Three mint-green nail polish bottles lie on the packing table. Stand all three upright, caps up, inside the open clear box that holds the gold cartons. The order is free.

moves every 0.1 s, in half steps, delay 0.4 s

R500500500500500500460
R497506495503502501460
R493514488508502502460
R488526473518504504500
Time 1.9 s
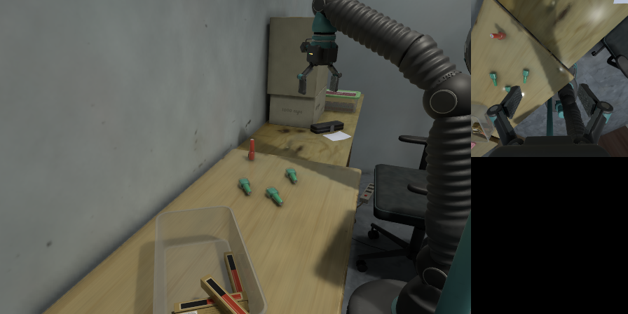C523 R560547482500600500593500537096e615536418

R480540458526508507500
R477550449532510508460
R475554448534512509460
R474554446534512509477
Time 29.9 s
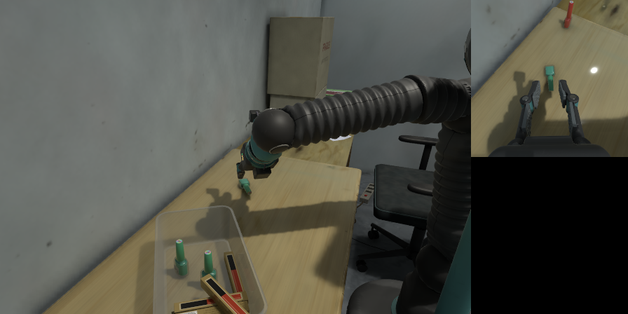C523 R509585427485569571598500521034e613535400

hold
R499518507
R498536513
R496544514
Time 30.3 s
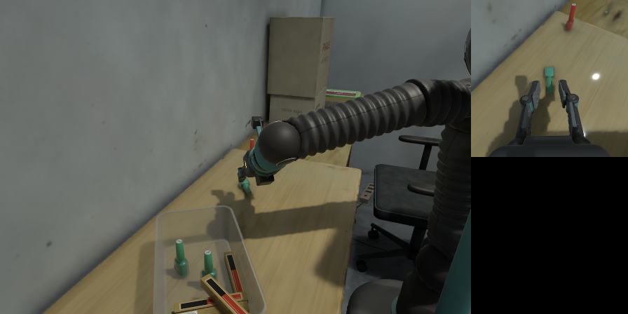C523 R509587428482565574597500523034e614535400

R498540510
R499530507
R502518504
R500508500
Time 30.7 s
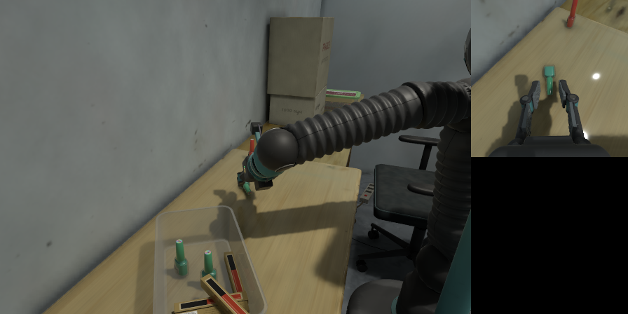C523 R509592429482565574597500523034e613535400

hold
hold
hold
R500500500500500500466
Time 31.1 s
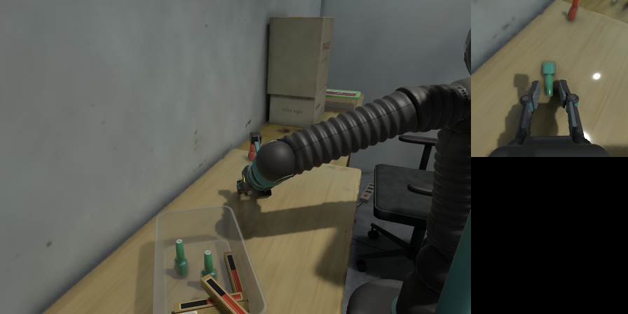C523 R508598431482565574597500523034e612536400

hold
hold
hold
hold
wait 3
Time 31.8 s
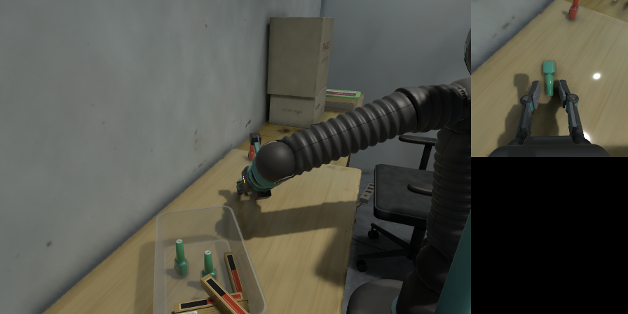C523 R508598431482565574597500523030e611536400

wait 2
R501486497497500499500
R498470492493500499500
R491452480483502498500
R487444466475502495500
R484440457469502494500
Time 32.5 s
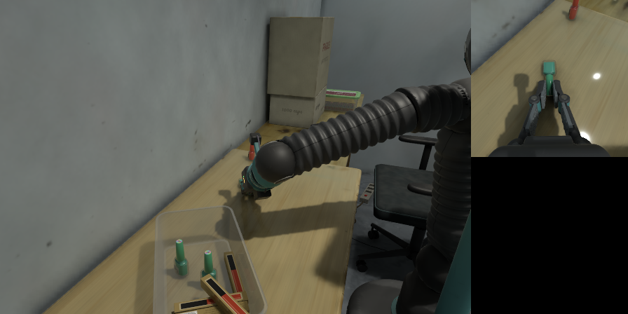C523 R508598431482565574597500523012e611536400

R482442453466502495500
R481446451463504495500
R481448451463504495500
R480452450462502493500
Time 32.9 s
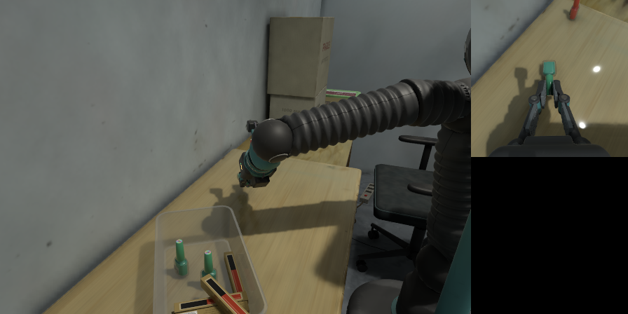C523 R507591428484572568597501522012e611536400

R481454451462502493500
R481458451463504495500
R481462451463504495500
R481468451460502494500
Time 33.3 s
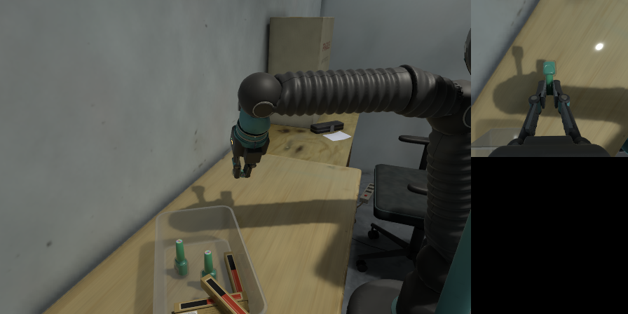C523 R503578416489589545598503520012e605537400

R481472451460502494500
R480476450463504495500
R480482450462504493500
R480488450462504493500
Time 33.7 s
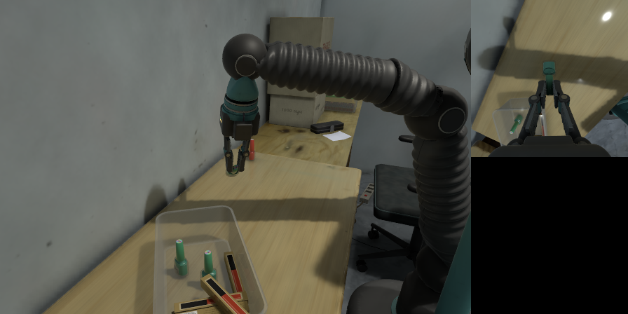C523 R499568405493598520598503517012e595540400

R481490451462504493500
R481494451460504494500
R481498451460502494500
R480500450463502495500
